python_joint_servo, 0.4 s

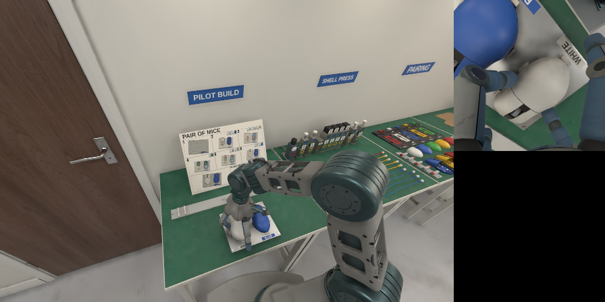R joints 83 -119 21 112 -3 47 -63, 363 55 36, -3 2 -100, -19 98 2, 56, tips 0 -36 157, 102 0 154, 0 39 157, -102 0 154. Torso joints 526. Base. Camera 24 151 708, 76 -11 -64, -15 -99 0
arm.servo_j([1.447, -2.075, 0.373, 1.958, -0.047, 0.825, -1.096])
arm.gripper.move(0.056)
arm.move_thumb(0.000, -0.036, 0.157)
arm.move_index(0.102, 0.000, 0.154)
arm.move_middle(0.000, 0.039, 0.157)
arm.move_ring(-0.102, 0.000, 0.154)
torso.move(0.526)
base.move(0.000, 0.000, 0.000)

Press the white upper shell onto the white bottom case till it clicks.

arm.servo_j([1.444, -2.074, 0.385, 1.959, -0.048, 0.813, -1.094])
arm.gripper.move(0.041)
arm.move_thumb(0.000, -0.015, 0.149)
arm.move_index(0.098, 0.000, 0.156)
arm.move_middle(0.000, 0.003, 0.141)
arm.move_ring(-0.098, 0.000, 0.156)
